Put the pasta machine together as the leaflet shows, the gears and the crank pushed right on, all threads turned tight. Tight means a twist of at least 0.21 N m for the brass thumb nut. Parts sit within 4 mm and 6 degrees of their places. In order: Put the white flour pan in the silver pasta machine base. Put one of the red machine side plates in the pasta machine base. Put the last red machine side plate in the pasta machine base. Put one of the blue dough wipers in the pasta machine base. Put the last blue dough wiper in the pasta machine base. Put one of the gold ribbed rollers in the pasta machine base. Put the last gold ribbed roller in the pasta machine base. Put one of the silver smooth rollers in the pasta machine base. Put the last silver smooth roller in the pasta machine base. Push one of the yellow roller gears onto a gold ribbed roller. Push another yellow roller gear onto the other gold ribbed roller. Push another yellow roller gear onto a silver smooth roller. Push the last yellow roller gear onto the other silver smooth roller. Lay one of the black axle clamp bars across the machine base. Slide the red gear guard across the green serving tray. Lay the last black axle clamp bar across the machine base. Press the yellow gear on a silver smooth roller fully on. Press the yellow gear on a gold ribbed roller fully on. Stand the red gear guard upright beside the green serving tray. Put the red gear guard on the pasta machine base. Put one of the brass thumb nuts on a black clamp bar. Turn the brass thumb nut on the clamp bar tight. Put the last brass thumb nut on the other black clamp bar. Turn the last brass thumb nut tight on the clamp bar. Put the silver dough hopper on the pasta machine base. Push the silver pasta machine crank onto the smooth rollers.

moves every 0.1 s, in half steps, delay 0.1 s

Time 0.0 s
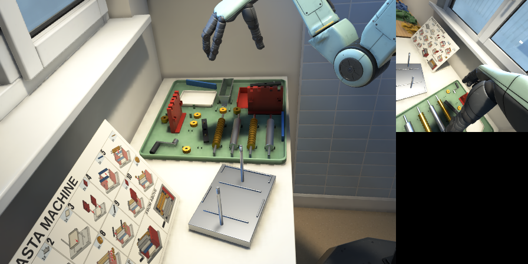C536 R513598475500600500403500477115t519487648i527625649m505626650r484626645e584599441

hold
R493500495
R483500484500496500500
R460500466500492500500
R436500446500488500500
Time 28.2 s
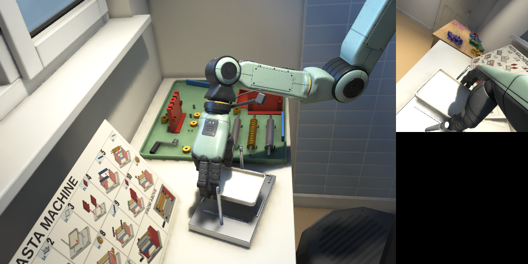C536 R494656411502600500459500409094t520500649i531613650m508613650r486552567e582621460

R497544501
R500526500499500502500
R500512500
hold
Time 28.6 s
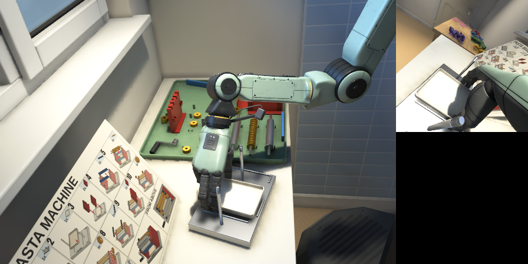C536 R494665411501600500459500409094t520500649i531613650m508613650r486552567e584622460

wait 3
R500500500
R499502502
R497504501501500498500
R498506499
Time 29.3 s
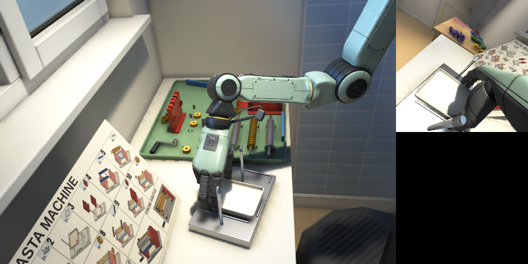C536 R494665412500600500459500409094t520500649i531613650m508613650r486552567e584622461

R500508500
R502510501
hold
R500502500
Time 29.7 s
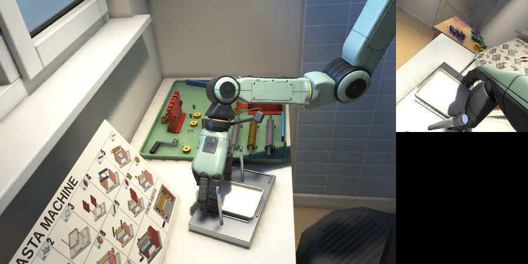C536 R493667412501600500459501409094t520500649i531613650m508613650r486552567e584622460

Rt501538498i498480500
hold
hold
Rt500519501i500490501m500491500
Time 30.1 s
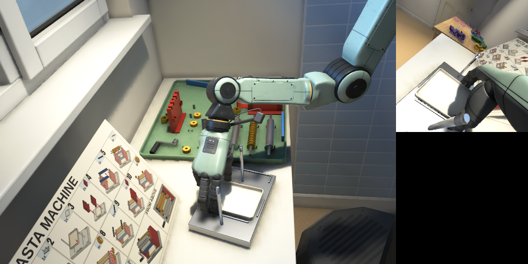C536 R493667412501600500459500409093t520500649i530613650m508613650r486552567e584622461

Rt501500500i501500500m500499500
Rt500499500i500501500m500501500
Ri500501500
Rt500501500i500501500m500501500
Rt500501500i500501500m500502500
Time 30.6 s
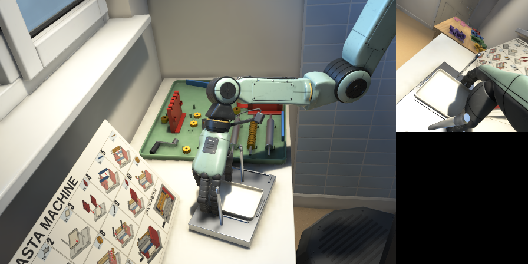C536 R493667412501600500459500409098t520497648i531615650m508614650r486552567e584622461

R500494500t500496500i500505500m500505500r500500501
R500486500t500494500i500506500m500507500r500498505
R498470506502502501500t499495500i500504500m500505500r500499506
R496456516502506501500t499504500i500496500m500497500r500497511
R488452540502516501500t499510500i500491500m500492500
